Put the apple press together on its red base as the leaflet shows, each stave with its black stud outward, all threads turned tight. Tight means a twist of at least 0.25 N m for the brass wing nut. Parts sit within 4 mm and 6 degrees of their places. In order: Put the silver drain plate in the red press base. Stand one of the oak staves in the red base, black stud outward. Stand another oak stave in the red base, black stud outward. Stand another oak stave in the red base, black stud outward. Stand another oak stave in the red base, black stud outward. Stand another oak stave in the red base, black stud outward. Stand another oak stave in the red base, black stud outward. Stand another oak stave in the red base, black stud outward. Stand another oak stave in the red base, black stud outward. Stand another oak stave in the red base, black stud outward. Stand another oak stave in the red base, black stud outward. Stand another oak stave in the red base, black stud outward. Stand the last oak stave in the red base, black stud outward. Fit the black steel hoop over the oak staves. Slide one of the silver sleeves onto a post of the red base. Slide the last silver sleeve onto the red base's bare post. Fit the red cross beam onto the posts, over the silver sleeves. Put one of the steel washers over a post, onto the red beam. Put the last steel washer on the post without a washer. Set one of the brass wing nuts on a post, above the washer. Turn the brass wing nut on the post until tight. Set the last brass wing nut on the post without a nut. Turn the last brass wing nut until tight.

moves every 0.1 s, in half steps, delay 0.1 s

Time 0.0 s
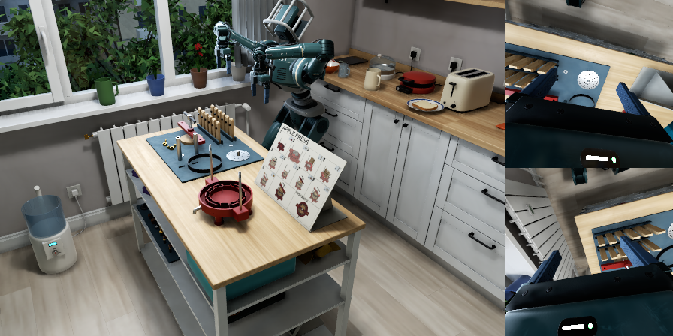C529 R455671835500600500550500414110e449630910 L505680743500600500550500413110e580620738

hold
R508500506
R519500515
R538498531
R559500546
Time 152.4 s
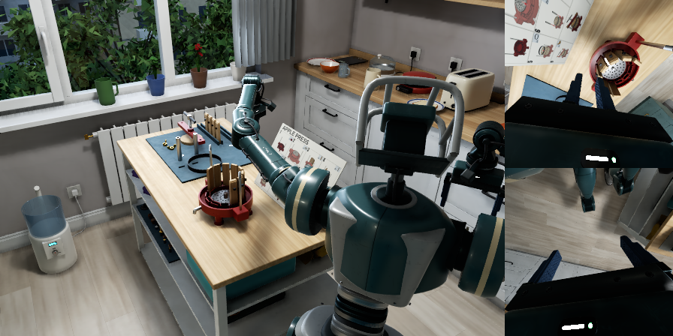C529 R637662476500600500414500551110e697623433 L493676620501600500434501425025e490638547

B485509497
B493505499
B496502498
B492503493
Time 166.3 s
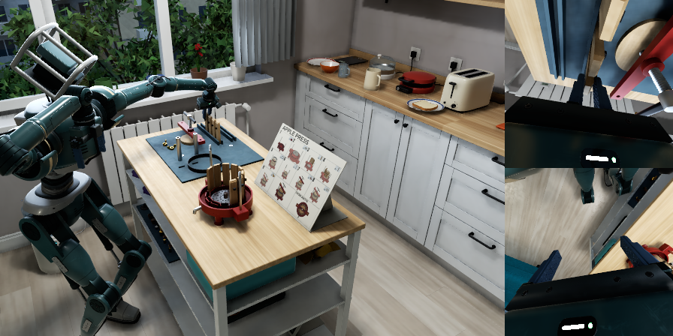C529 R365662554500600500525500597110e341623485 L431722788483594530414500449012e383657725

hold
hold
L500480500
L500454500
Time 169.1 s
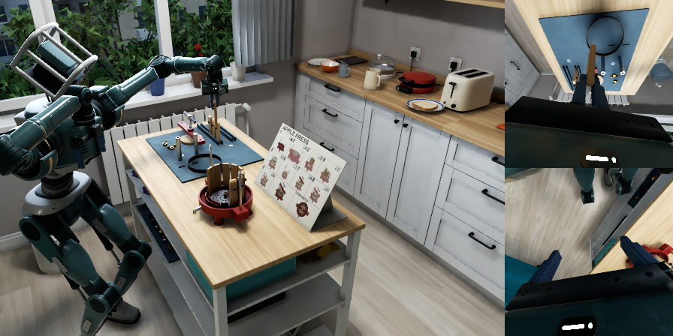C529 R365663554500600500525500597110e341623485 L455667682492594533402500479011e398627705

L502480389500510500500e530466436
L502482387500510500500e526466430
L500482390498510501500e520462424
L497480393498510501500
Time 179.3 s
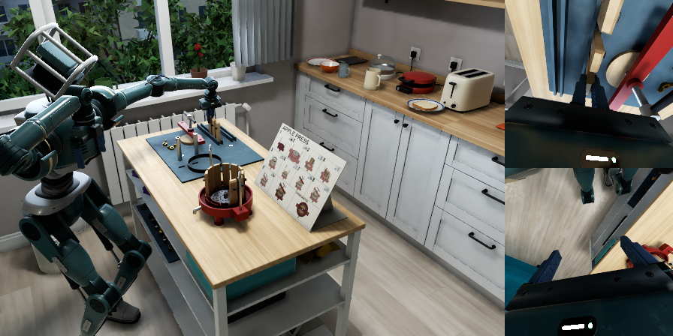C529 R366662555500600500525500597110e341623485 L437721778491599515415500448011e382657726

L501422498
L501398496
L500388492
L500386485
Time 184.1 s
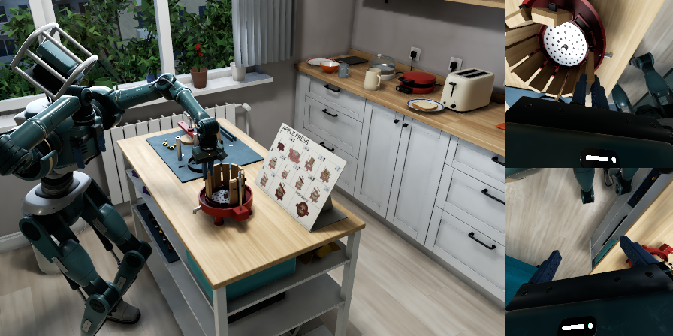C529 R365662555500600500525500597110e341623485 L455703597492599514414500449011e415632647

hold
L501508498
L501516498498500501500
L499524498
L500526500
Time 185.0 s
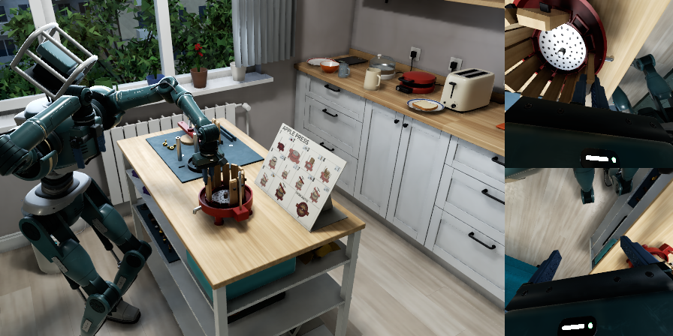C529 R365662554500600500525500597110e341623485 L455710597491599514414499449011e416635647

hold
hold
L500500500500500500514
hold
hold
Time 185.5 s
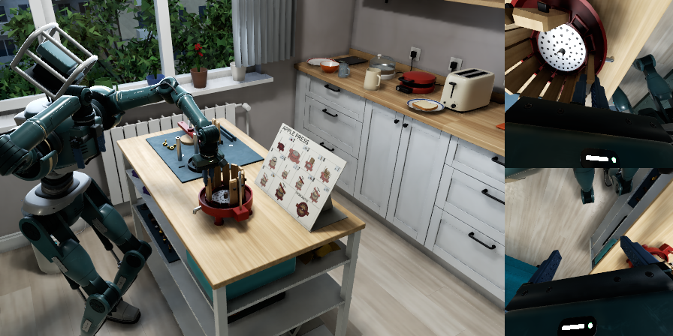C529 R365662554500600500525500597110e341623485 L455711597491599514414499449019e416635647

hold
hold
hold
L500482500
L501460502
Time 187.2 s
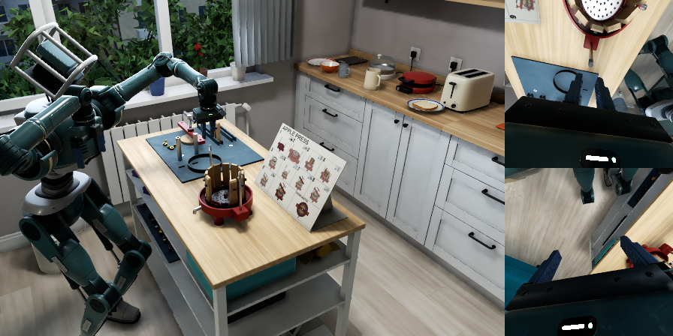C529 R366662555500600500525500597110e341622485 L452682643493599511414499449025e403622693

L494518605498500499500e465544584
L495518607
L495518607498500499500
L493520608
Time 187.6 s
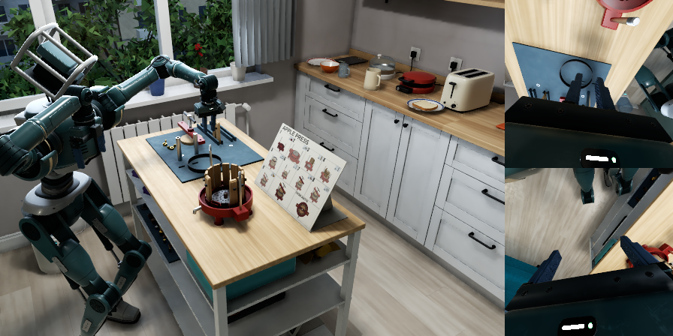C529 R366662555500600500525500597110e341623485 L450686666494599508414499449025e395631710

L492520606498500499500
L494520605497500497500
L495520607
L495520607499500498500
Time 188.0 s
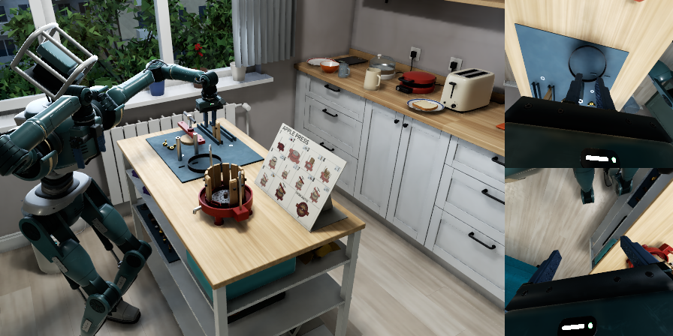C529 R365662555500600500525500597110e341623485 L449690688496600506414499449025e384640722

L495518607
L495518607499500498500
L495518607498500499500
L495520607498498499500
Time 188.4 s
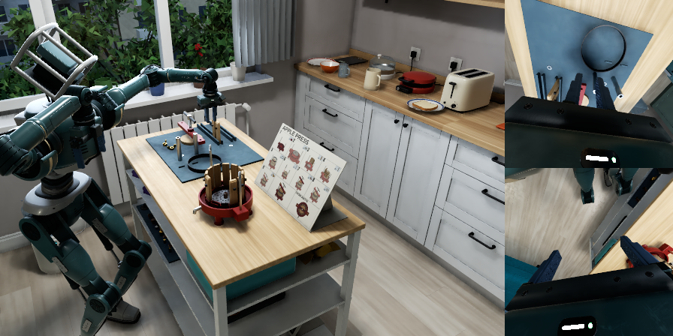C529 R365662554500600500525500597110e341623485 L447695711497600505414500449025e376648728

L495520609498498499500
L495520607499500496500
L495520607
L495520607499500498500
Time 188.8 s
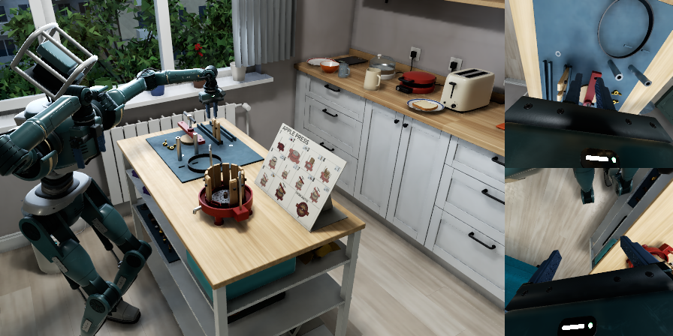C529 R365662555500600500525500597110e341623485 L446699735498600502414500449025e372653731

L495520607498500499500
L496522605498500499500
L496520599498500499500
L498522584
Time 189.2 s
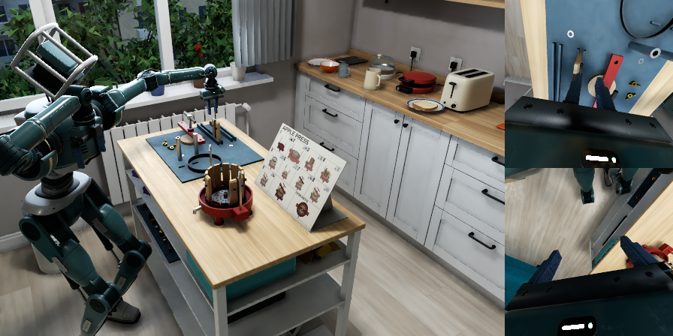C529 R365662555500600500525500597110e341623485 L444704757499600500414499449025e376651729

L501532554
L501542525
L502540508
L502532501
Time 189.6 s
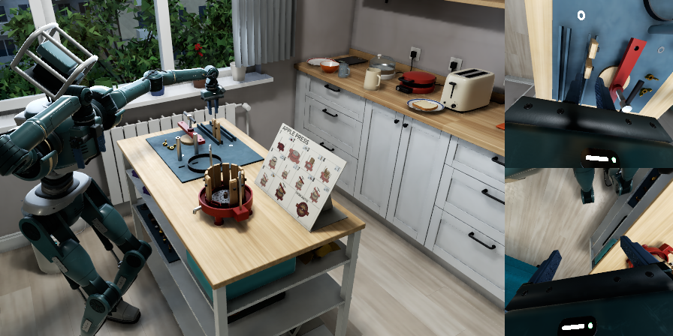C529 R366662554500600500525500597110e341623485 L443711767500600500414500449025e381652726

L502516499
hold
hold
L500510500
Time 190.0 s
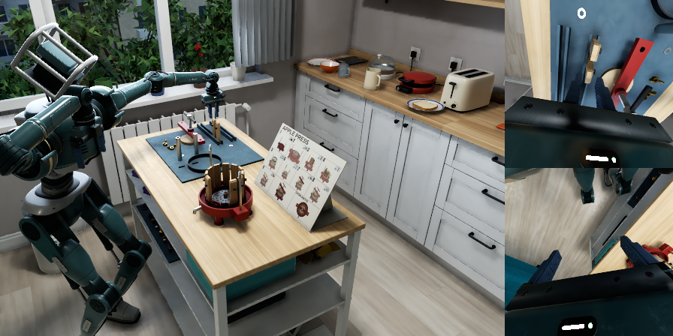C529 R365662554500600500525500597110e341623485 L443714767500600500414500449025e381653726

L498520499498498499500
L498532499
L500538500
L500532500
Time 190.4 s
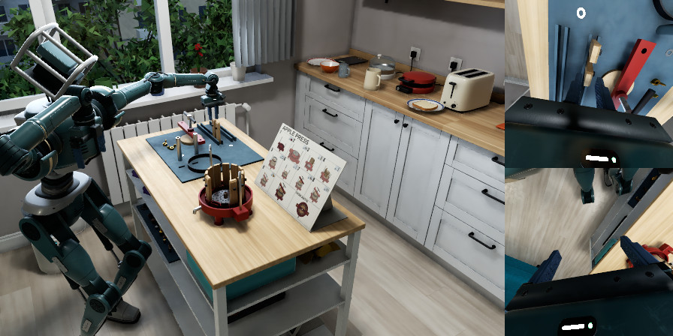C529 R365662555500600500525500597110e341623485 L443719767500600499415500448025e381654726

L500522500
L500510500
hold
L500500500
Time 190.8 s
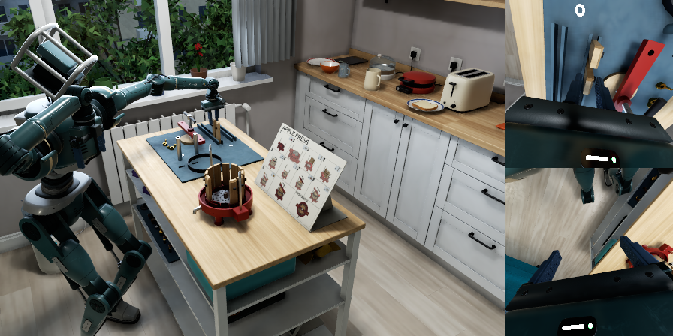C529 R365662555500600500525500597110e341623485 L443722767501600500415500448025e382655726

L500500500500500500475
hold
hold
hold
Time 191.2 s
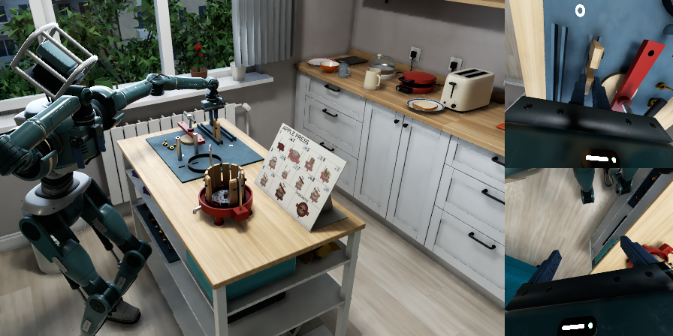C529 R365662554500600500525500597110e341623485 L443722768501600500415500448012e382655726

hold
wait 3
L500480500
L500458500
L501424502
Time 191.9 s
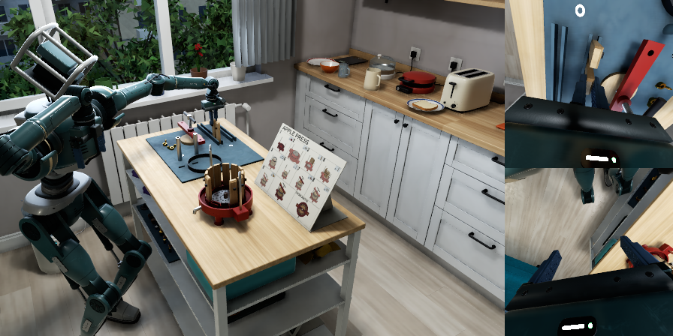C529 R366662555500600500525500597110e341623485 L443720767501600500415500448011e381654726

L501400502
L500388500502500499500
L499386498
L502390491
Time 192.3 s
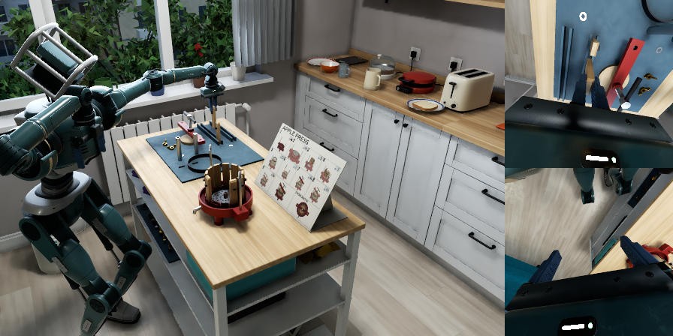C529 R366663554500600500525500597110e341623485 L443699767501600500415501448011e380648726

L508398477501500502500
L518420445501498502500
L524446414501494502500
L528472399500492500500
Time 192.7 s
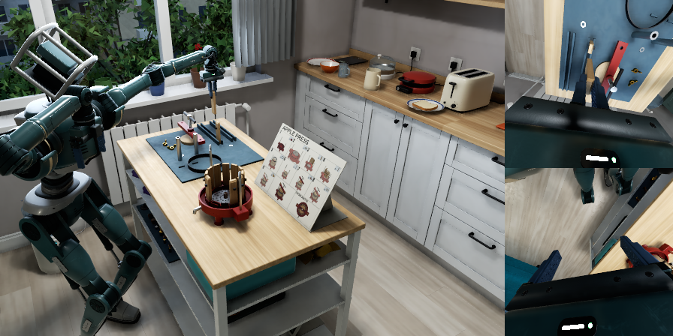C529 R365663554500600500525500597110e341623485 L446680759501600500415500447011e381643725

L530488392500490500500
L533496389498490501500e505492495
L533498387498490501500e516486489
L531498389498490499500e519486486
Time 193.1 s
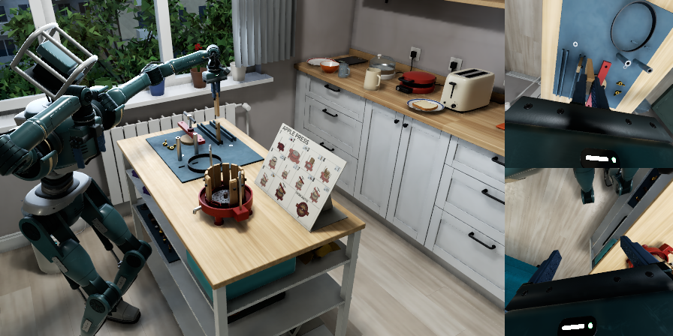C529 R366662555500600500525500597110e341622485 L453677737500600500419500441011e382642724

L529500390498490499500
L529498388498492501500
L526498387498492501500
L523500388498490501500
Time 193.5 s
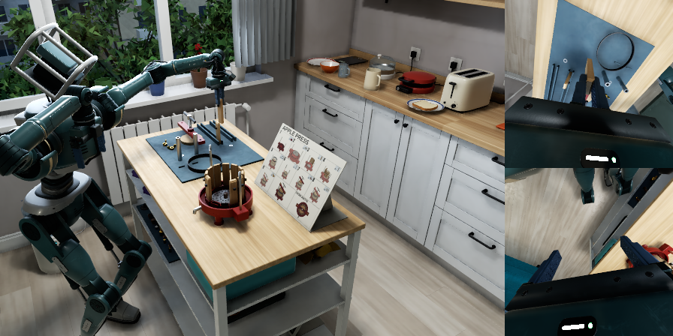C529 R365662555500600500525500597110e341623485 L459676713500600500423500436011e388639720

L521500388498490501500
L518498387499490498500
L516498387499490498500e533476462
L512498387498490501500e533472455
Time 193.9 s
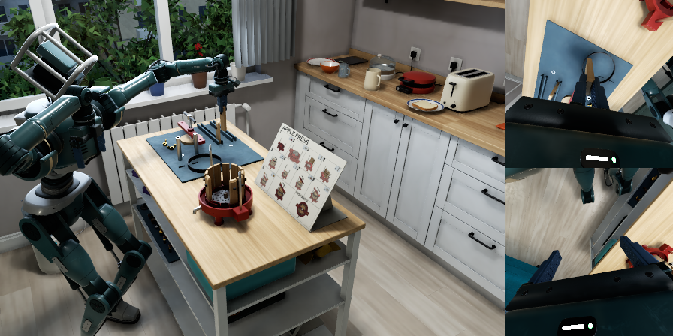C529 R366662555500600500525500597110e341623485 L464676689501600500429501430011e395635712

L510498387498492501500
L508498388500492500500
L506498386500490500500
L502498387498490499500
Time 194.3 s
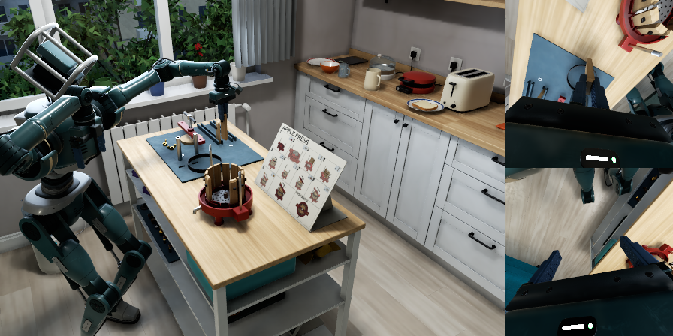C529 R366663555500600500525500597110e341623485 L466676665501600500433500425011e403631701

L500498388498490499500
L497496387500490500500
L495498387500490500500
L493498386500490500500e523484425
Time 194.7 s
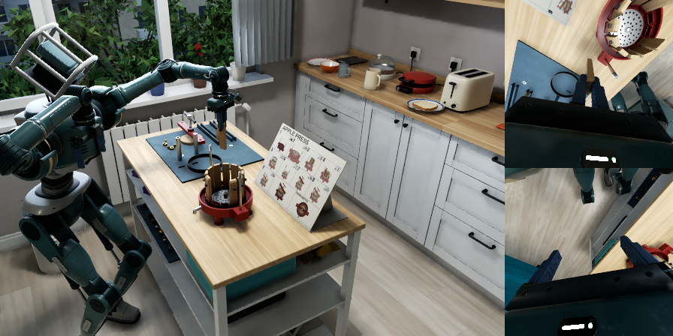C529 R365662555500600500525500597110e341623485 L466675641501600500439500420011e409628686

L492498388500490500500e519484420
L489498387500492500500e516488417
L490498389498492499500
L490498389498490499500
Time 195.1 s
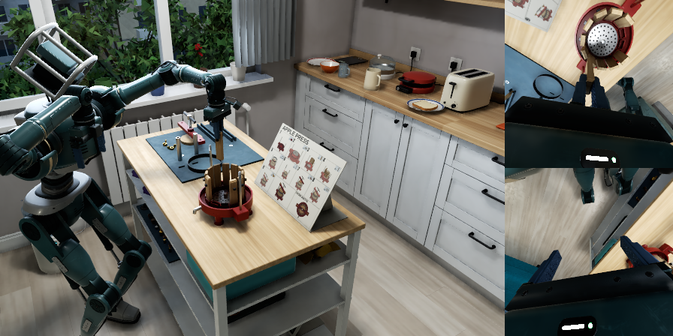C529 R365662554500600500525500597110e341622485 L464675617501600500445500417011e413626669

L490504391500490500500
L490522399500492500500
L493542417
L497570453
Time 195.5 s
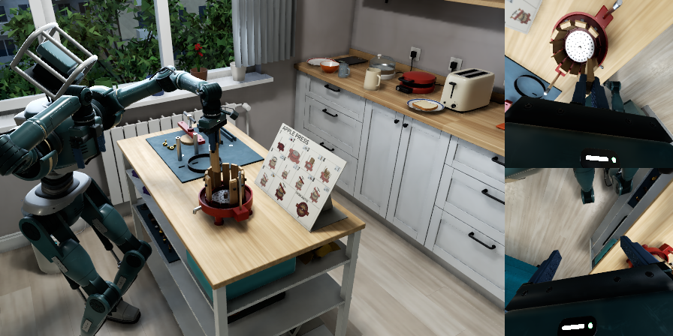C529 R365663554500600500525500597110e341622485 L462677594501600500450500413011e415629651

L498592484
L499596498
L500584500
L501560502
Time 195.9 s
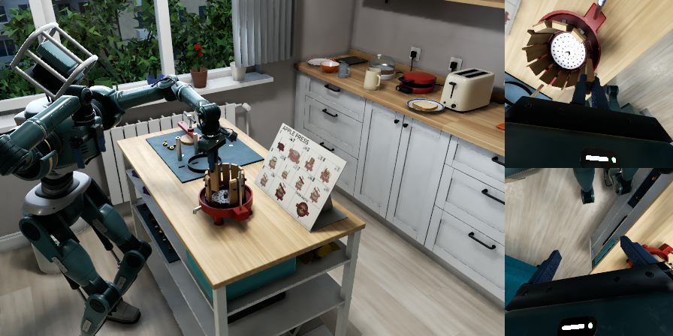C529 R366662555500600500525500597110e341623485 L462696590501600500450500413011e417637650

L499536502
L500516500
L500506500
hold
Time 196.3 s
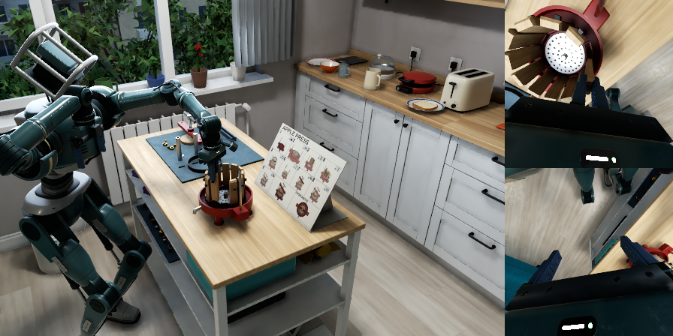C529 R365662555500600500525500597110e341623485 L462703590501600500451500413011e418639651

hold
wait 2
L500506500498498501500
L498512501
L498516501
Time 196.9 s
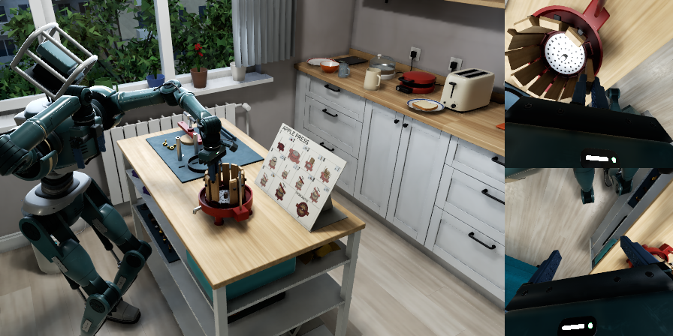C529 R365662554500600500525500597110e341623485 L462704590501600499451500413011e418640651

L500516500
L499522498
L499526498
L500522500
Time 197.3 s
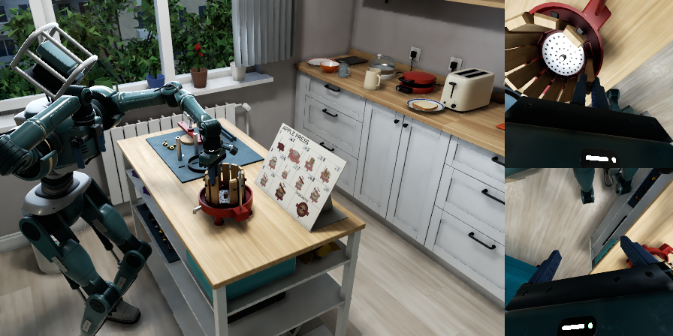C529 R365662555500600500525500597110e341623485 L462708590501600499451500413011e418642651

L500514500
L500508500
hold
hold
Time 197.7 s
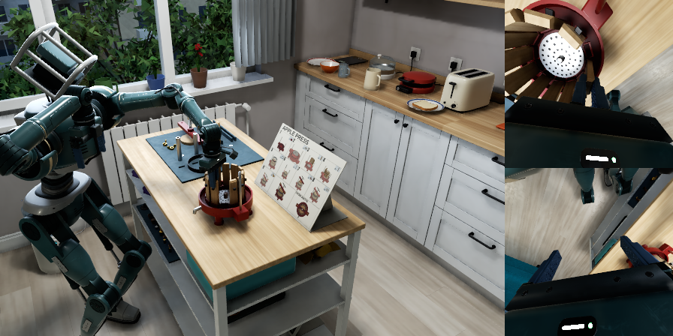C529 R365662555500600500525500597110e341623485 L462711590501600499451500413011e419643651

hold
L502500499500500500514
hold
L500500500
hold
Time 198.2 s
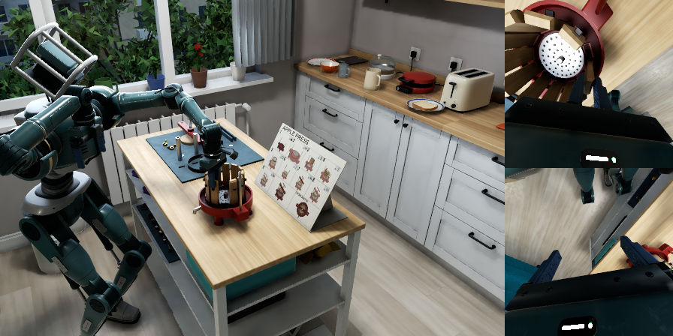C529 R365662554500600500525500597110e341623485 L462711590501600499451500413025e419643651

hold
hold
L500482500
L501464502e494474502
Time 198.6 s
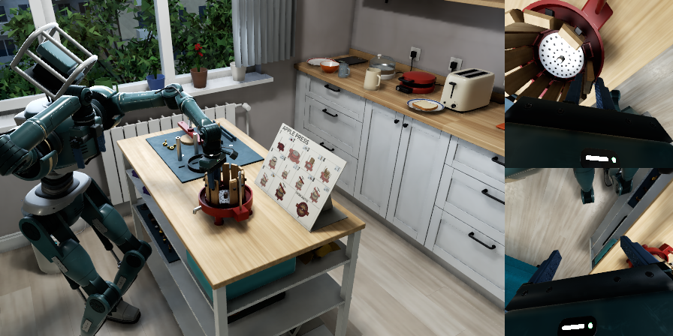C529 R366663554500600500525500597110e341623485 L462709590501600499451500413025e419643651

L502448506
L502444516
L507460548500504500500
L511482582499508498500
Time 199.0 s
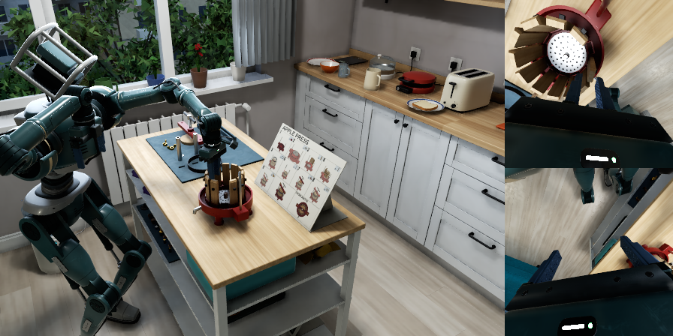C529 R365663554500600500525500597110e341623485 L463699595501600499450500413025e417636655

L514498602498510499500
L516502608498510499500
L516504608499510498500
L516504608499510496500
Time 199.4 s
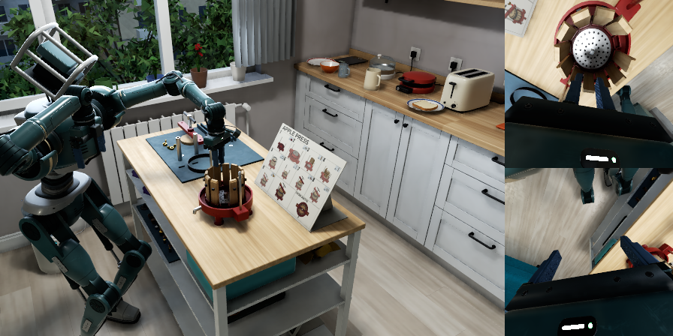C529 R365662555500600500525500597110e341623485 L466699617503600497444499417025e416636675

L514504608499510496500
L512504609498508499500
L512504609499508498500e470508573
L509504607499510498500e467506567
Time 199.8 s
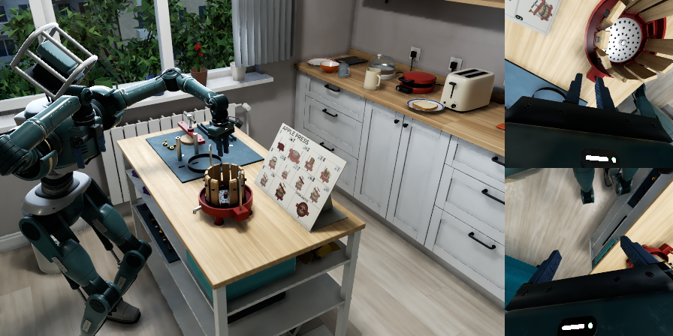C529 R366662555500600500525500597110e341623485 L468700641505600496439499421025e410638693

L505504609499510498500e463508567
L502504610498510499500e462514565
L500504610498510499500e459514561
L499504608499510498500
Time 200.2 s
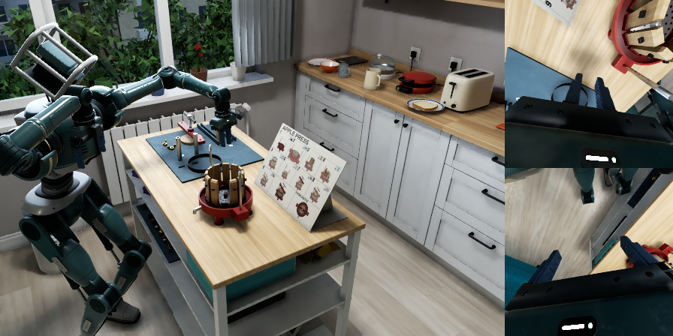C529 R365662555500600500525500597110e341623485 L469701664506600493433499426025e402641707

L497504607499510496500
L493504608499510496500
L489504611499510498500
L487504610498508499500
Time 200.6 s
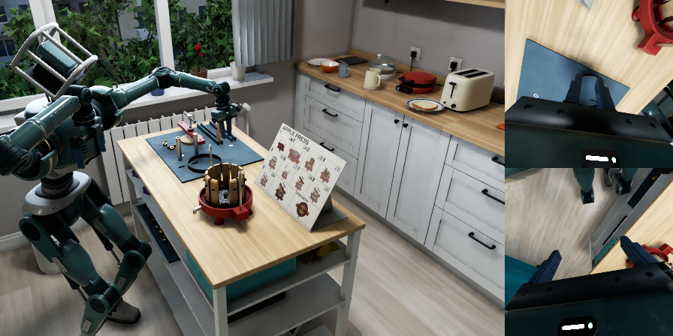C529 R365662555500600500525500597110e341623485 L467702687507599492427500432025e392645717

L484504606498508499500
L482504607499510498500
L480504607499510498500
L478504606498510499500
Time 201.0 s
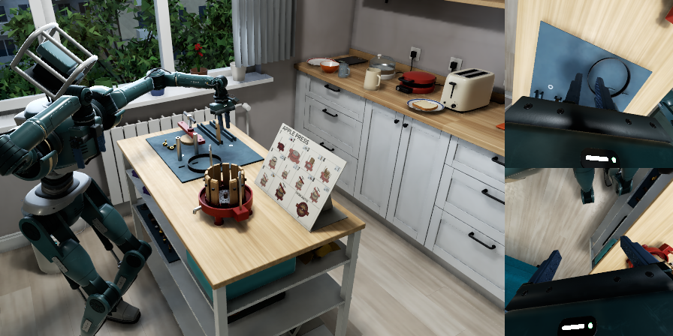C529 R365662554500600500525500597110e341623485 L463703710508599490423500437025e384649724

L475504605498510499500
L473504605499510498503
L471504606499510498500
L471504606498510499500
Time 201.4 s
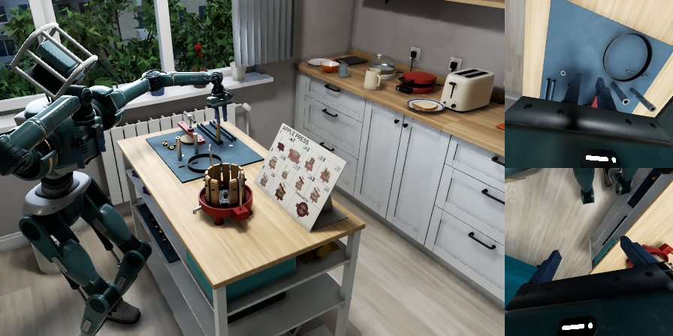C529 R365662554500600500525500597110e341623485 L457704733509599487418500443028e378652728

L471508606498510499500
L472514601499508498500
L477526581499506498500
L485538558
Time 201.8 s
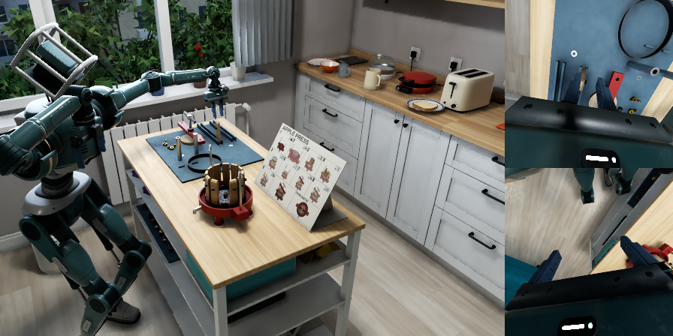C529 R365662555500600500525500597110e341623485 L450707753509598485415500448028e379653728

L494540531e514500490
L499530511
L500514500
hold
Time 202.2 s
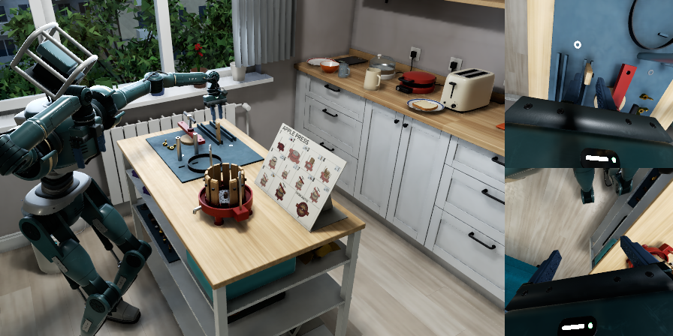C529 R365662554500600500525500597110e341622485 L449713757509598485415500448028e381653727

hold
L500500500500502500500
hold
hold
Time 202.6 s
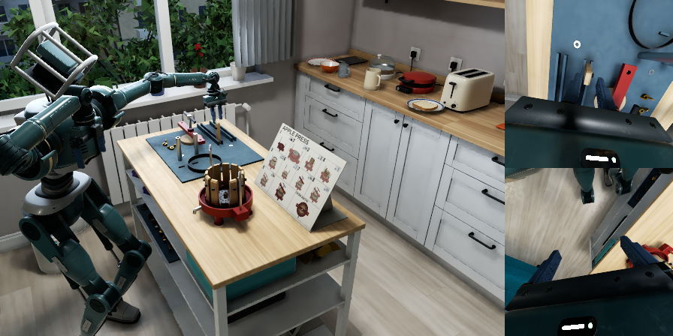C529 R365663554500600500525500597110e341622485 L449713757509598485414500449028e380653727

L500510500
L500522500500498500500
L500532500
L500538500
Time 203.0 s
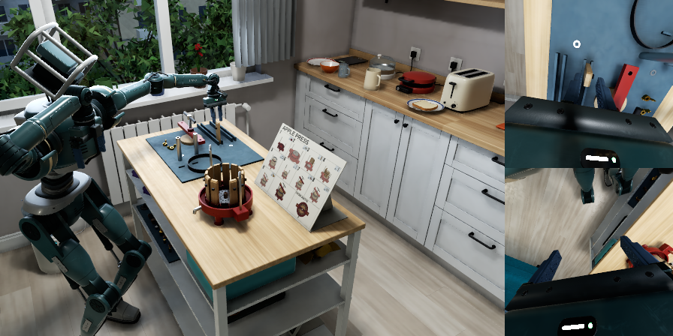C529 R365662554500600500525500597110e341622485 L449717757509598485415500448028e381654726

L500534500
L500524500
hold
L500502500
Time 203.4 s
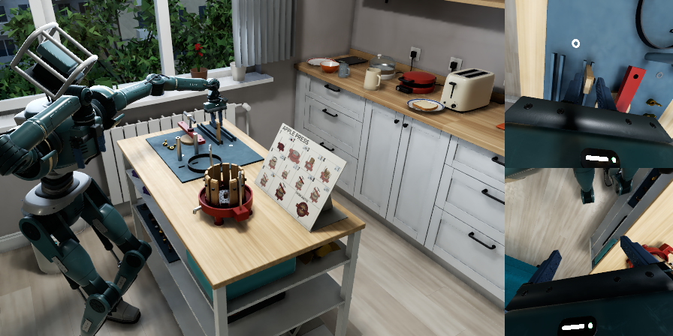C529 R365662555500600500525500597110e341622485 L449722757509598485415500448028e382656726

L500500500
L500500500500500500472
hold
hold
hold
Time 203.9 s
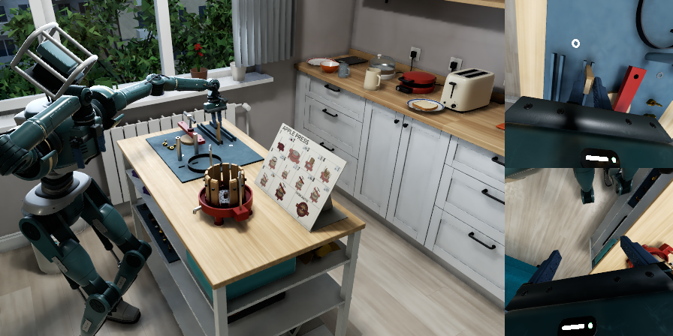C529 R365662554500600500525500597110e341622485 L449722757509598485415500448012e382656726

hold
hold
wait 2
L500480500
L500458500
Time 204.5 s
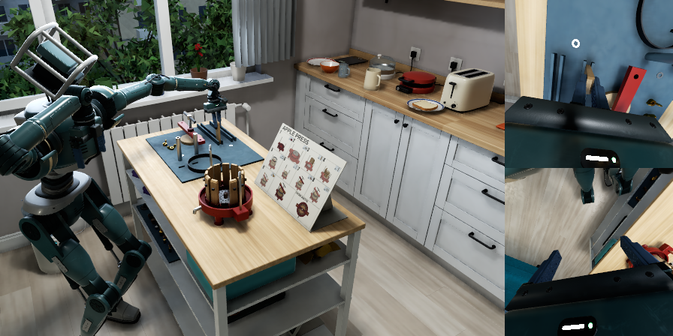C529 R366662555500600500525500597110e341622485 L450721757509598485415500448011e382655726

L500438494
L503432481
L506438446500492500500
L509450414500484500500
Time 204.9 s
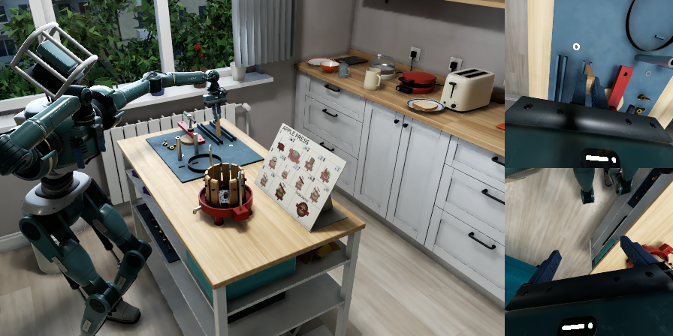C529 R366662555500600500525500597110e341622485 L450708752510598485416500446011e377653728

L513458397500480500500
L514462392500480500500
L513464390498480501500
L513464390498480501500
